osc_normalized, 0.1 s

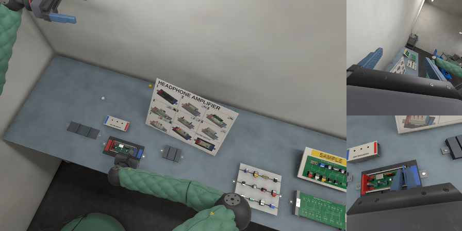R 626 -189 44, 72 -2 -70, -4 -100 -1, 12. L 894 23 660, 15 -99 -7, -98 -16 14, 110. Camera 374 -404 1230, 39 5 -92, 26 -96 5

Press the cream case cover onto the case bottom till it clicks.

[-0.002, 0.000, 0.017, 0.000, 0.000, 0.000, 0.69, 0.000, 0.000, 0.000, 0.000, 0.000, 0.000, -1.00]
